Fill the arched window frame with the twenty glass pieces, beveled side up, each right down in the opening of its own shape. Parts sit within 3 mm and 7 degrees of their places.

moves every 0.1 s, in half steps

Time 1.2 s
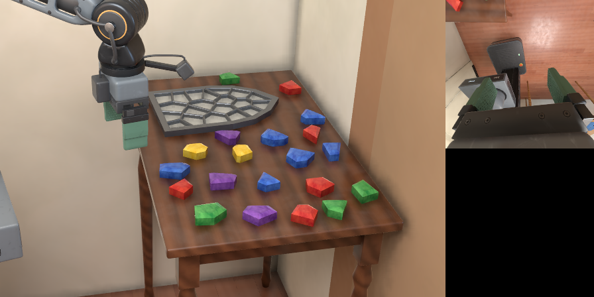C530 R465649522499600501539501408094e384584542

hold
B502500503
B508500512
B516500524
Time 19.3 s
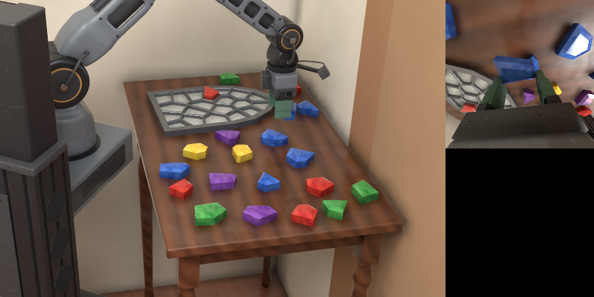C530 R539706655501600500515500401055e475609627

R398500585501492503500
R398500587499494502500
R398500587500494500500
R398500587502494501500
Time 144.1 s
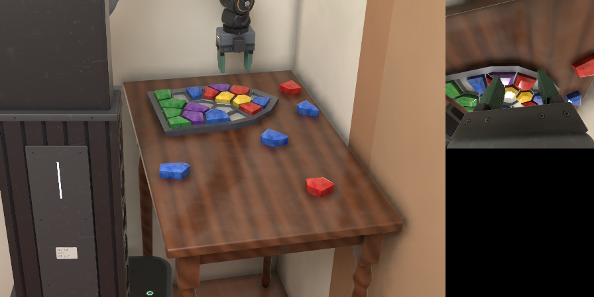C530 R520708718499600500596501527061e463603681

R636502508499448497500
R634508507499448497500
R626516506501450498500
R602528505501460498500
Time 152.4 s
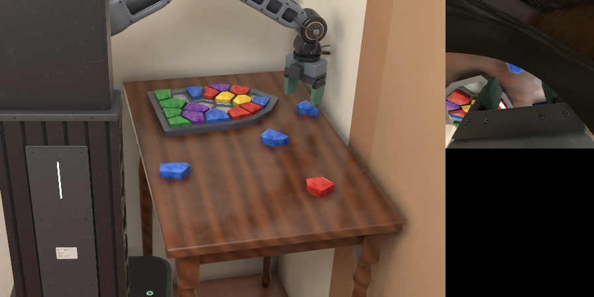C530 R562714685499600500570501429074e488627667

R520514504
R506506502
hold
hold
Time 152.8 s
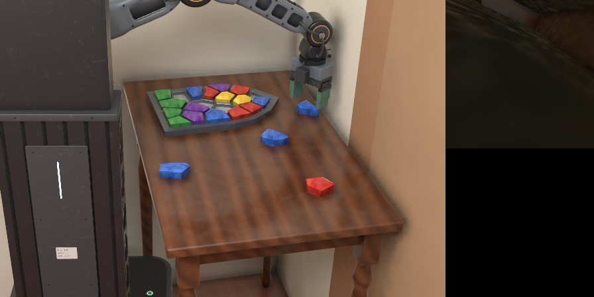C530 R565716686499600500570501429074e489630668

hold
R500506500500502500500
R498514499
R498522499
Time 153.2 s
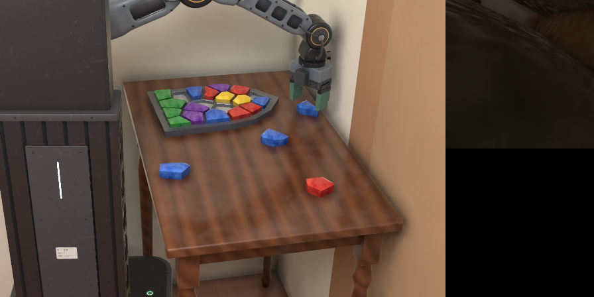C530 R564717686499600500569501428074e490631668

R498522499
R500518500
R500512500501500498478
hold
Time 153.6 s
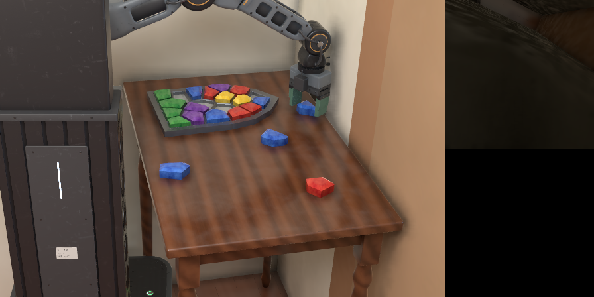C530 R564721686500600501569500428074e490632668

hold
hold
hold
hold
R500498500
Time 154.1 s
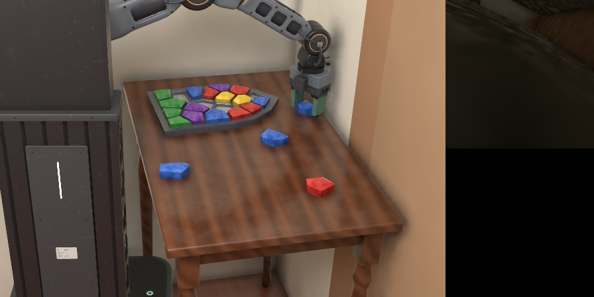C530 R564721686500600501569500428059e490632668

R500494500500500500492
R500484500
R500466500
R498452499
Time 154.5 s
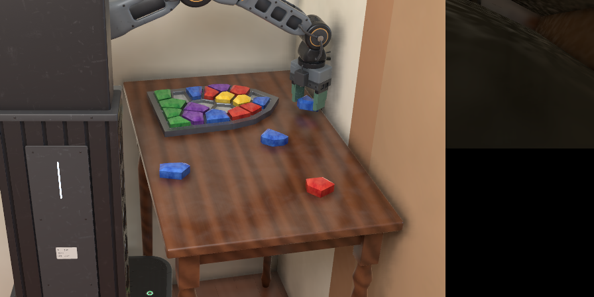C530 R564716686500600501569500428059e489630668

R490448502500498500500
R478454510499492502500
R453470523497480501500
R427488534498468499500
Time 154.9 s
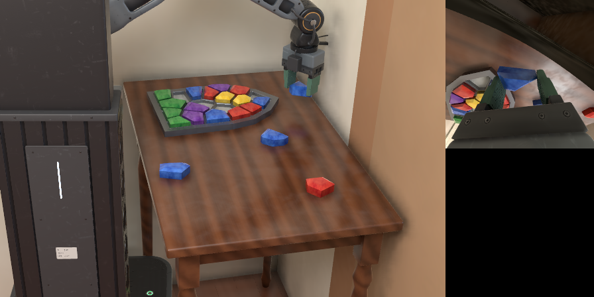C530 R557708689500600500577500436059e484621668

R405498544500462500500
R397506547502458501500
R411514540499464502500
R435520529499474502500
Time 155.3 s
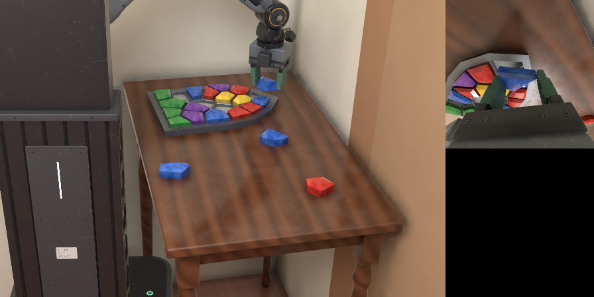C530 R539709697501600500590499457059e474609672

R464516517500484500500
R483510508502492501500
hold
hold
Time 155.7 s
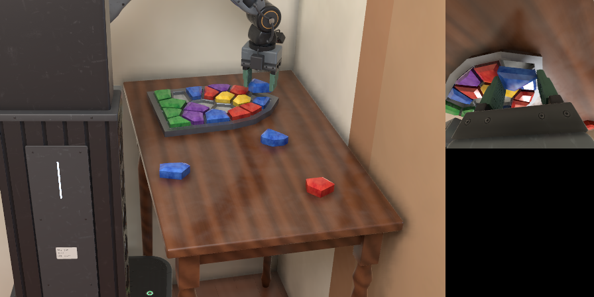C530 R534712700500600500593500464059e472608674

hold
hold
R500502500
R500506500
R498508499
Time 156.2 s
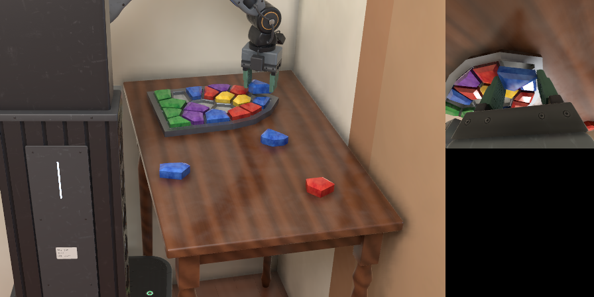C530 R534713700500600500593500464059e473609674

R499510497
R501510498
R502510501
R499508502
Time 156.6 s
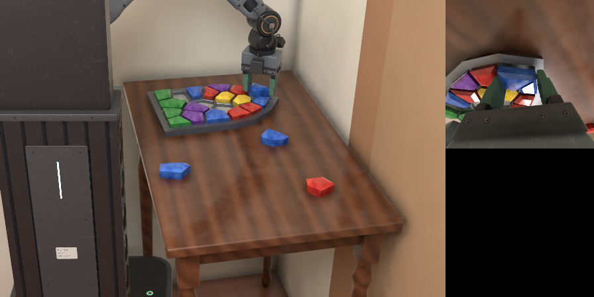C530 R534715699500600500593500464059e474610674

R500508500
R500508500
R500508500
R500506500
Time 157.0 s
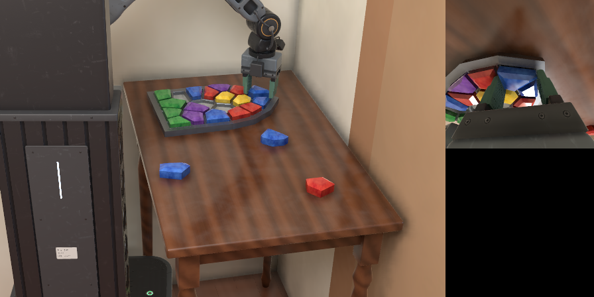C530 R534717699500600500593500464059e474611674

R500504500
R500502500500500500510
R500502500500500500504
hold
hold
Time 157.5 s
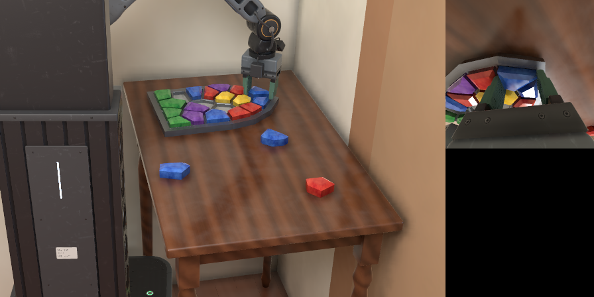C530 R534717699500600500593500464059e475611674

hold
hold
hold
hold
R498496499
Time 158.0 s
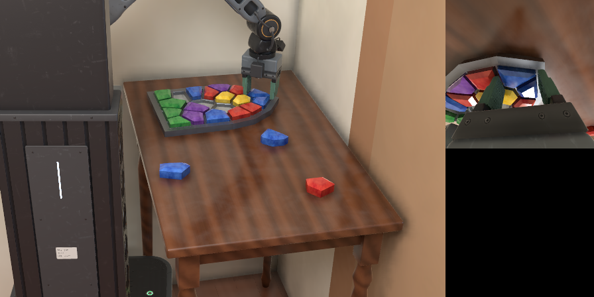C530 R534717699500600500593500464063e475611674

R498488499498500499519
R495472496
R490460487500498500500
R479458463500496500500
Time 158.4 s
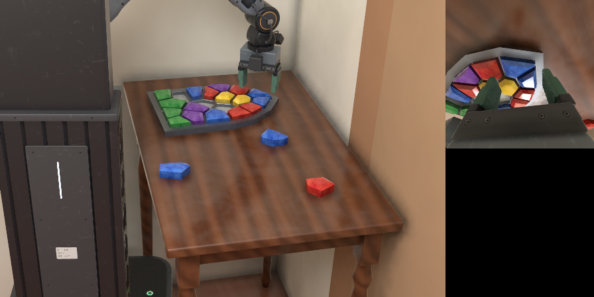C530 R532711697500600500594500465081e472607673

R463468439500492500500
R448482417500490500500
R438494402500488500500
R434498394500486500500
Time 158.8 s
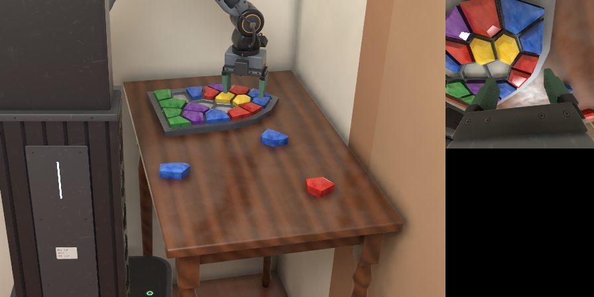C530 R520707678501600500596500473082e463598664

R432500390499486502500
R432500388497486501500
R432502388497486501500
R430502390499486502500
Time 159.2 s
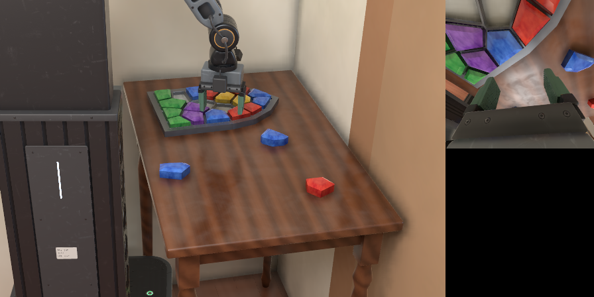C530 R506707654500600500599500483082e454591654

R430500390499486502500
R432500388498486499500
R434502389498486499500
R435510392497486501500
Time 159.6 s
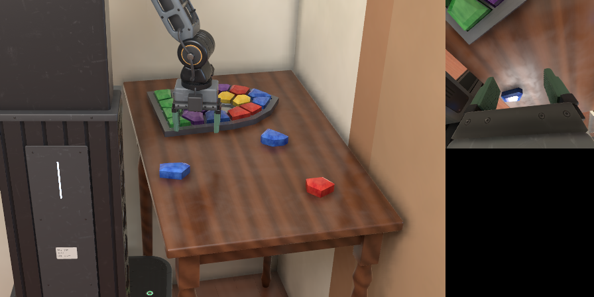C530 R491708630501600501600499494082e445588645

R438520400497486501500
R450530418497488501500
R464532441497492501500
R481524468
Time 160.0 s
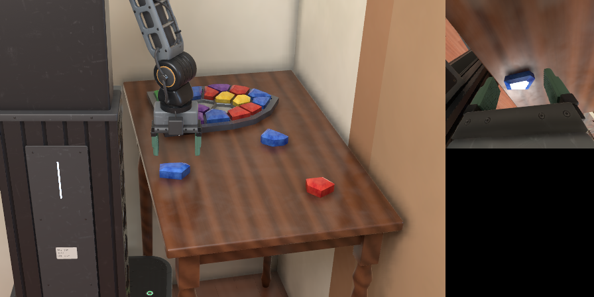C530 R481714614501600500600499501082e445589637

R493514486
R498506495499500502500
R501502498
hold
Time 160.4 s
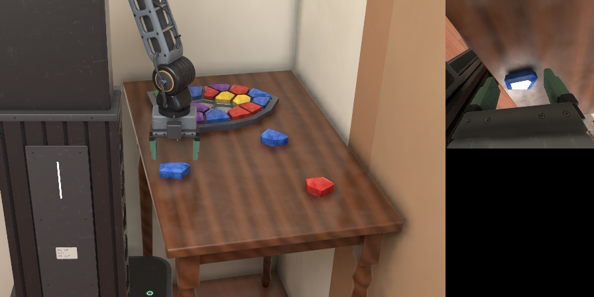C530 R481715613500600500600500501082e446590635

hold
R500508500
R500516500
R502520501
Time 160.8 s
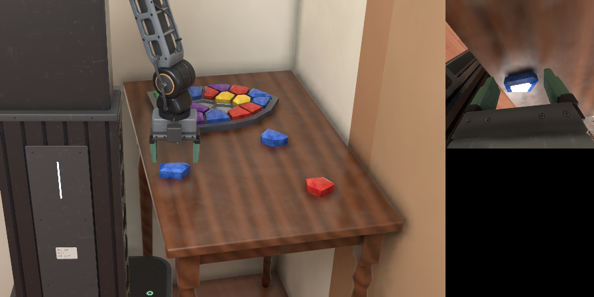C530 R481717613500600500600500501082e448591634

R502520501
R500516500
R500510500500500500478
hold
